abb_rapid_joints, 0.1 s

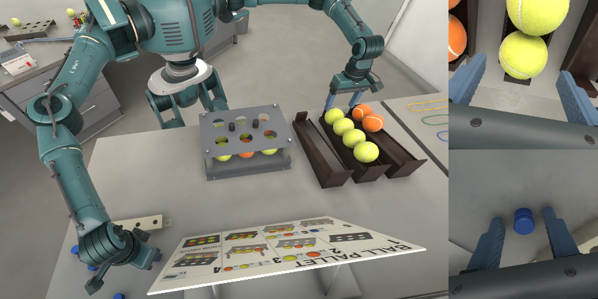R joints 78 44 -100 44 105 -75 55, 547 -425 16, -8 12 -99, -84 -54 0, 44. L joints 87 54 -97 81 90 -80 0, 521 349 102, 0 -1 -100, -45 -89 1, 79. Torso joints 399. Base. Camera 791 -307 626, -53 31 -79, 57 82 -6
T_ROB_R: MoveAbsJ [77.7,43.9,-100.5,44.1,105.0,-75.2,54.6], vmax, fine, tool0;
T_ROB_R: g_MoveTo 43.6;
T_ROB_L: MoveAbsJ [87.1,53.7,-97.3,80.7,90.2,-80.1,0.0], vmax, fine, tool0;
T_ROB_L: g_MoveTo 79.5;
Set_torso [399.2];
Set_base [0.0,0.0,0.0];

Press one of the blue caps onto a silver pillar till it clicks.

T_ROB_R: MoveAbsJ [77.7,44.0,-100.5,44.2,105.0,-75.3,54.6], vmax, fine, tool0;
T_ROB_R: g_MoveTo 6.2;
Set_base [-0.1,0.1,0.0];
